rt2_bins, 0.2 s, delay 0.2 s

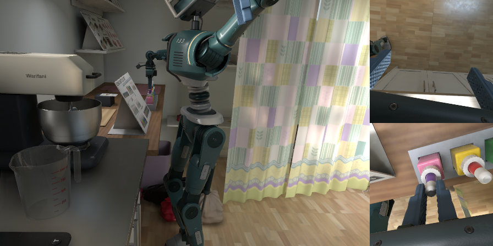R 122 -530 1008, 0 1 -100, -32 -95 -1, 15. L 143 607 1383, -29 13 -95, 42 91 0, 110. Base. Camera 533 1240 1321, -34 -89 -30, -94 34 5

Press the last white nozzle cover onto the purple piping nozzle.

0 128 128 124 128 128 128 237 128 128 128 128 128 128 0 128 128 128
